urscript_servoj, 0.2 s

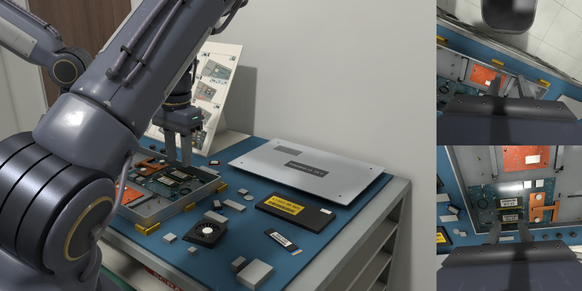R joints 2 47 22 89 -42 60 -119, 517 -115 66, 1 0 -100, 35 94 0, 36. L joints -7 43 28 110 -47 53 -114, 388 29 63, 0 0 -100, 1 100 0, 36. Torso joints 530. Base. Camera -195 -493 431, 86 34 -39, 36 -93 -2
servoj([0.0385, 0.8173, 0.3926, 1.5450, -0.7392, 1.0492, -2.0851]) # right
rq_move(171) # right
servoj([-0.1307, 0.7484, 0.4899, 1.9218, -0.8227, 0.9278, -1.9841]) # left
rq_move(173) # left
set_torso([0.530])
set_base([0.000, 0.000, 0.0000])

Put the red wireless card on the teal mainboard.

servoj([0.0390, 0.8184, 0.3923, 1.5437, -0.7394, 1.0491, -2.0858]) # right
servoj([-0.1307, 0.7496, 0.4896, 1.9206, -0.8229, 0.9280, -1.9846]) # left
set_base([0.003, 0.000, -0.0567])
